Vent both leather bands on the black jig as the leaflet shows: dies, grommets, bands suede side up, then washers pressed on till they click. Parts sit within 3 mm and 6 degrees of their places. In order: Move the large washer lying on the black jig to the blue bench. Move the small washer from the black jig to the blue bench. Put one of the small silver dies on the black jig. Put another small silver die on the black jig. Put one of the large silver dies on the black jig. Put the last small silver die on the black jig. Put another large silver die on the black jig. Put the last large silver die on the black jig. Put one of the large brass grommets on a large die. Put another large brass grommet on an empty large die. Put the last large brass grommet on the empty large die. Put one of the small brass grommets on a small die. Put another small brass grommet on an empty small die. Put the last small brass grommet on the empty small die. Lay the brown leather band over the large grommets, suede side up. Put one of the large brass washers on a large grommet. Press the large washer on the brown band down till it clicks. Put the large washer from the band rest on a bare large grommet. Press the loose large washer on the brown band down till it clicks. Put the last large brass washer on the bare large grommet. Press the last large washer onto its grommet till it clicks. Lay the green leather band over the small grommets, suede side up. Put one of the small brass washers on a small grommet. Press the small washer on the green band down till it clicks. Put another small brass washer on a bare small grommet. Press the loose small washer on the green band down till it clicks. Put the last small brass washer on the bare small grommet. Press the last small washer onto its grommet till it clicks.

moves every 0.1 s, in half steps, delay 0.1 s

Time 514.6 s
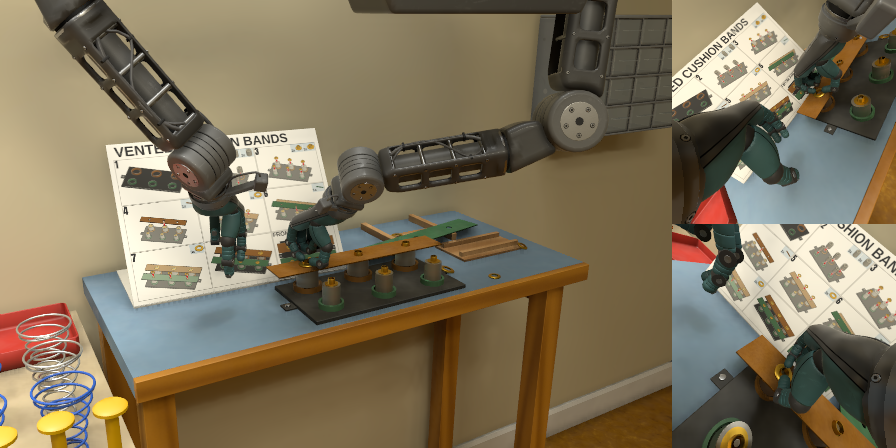C518 R489617532497600502430496571005t517532604i518562606m506543574r490540566e598547520 L459602501500600500499500400051t515486625i524420625m507420625r490460566e410479463

R507488499t499473507i496527506
R506468496t500469514i498522514
R504436502499500497500t498474514i499517514e512500499
R505412509495500496500t501490510i501506509e513500501
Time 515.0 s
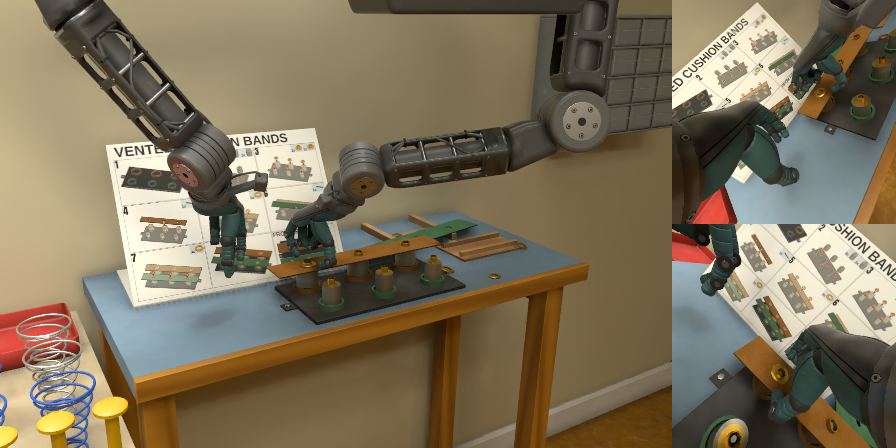C518 R490612532498600502430497571050t517503617i514592620m506543574r490540566e599548519 L459602501500600500499500400051t515486625i524420625m507420625r490460566e410478463

R520408529494500495500t499500505i501500503
R538420548494500493500
R556446569494500493500t498502500
R564470582494500493500
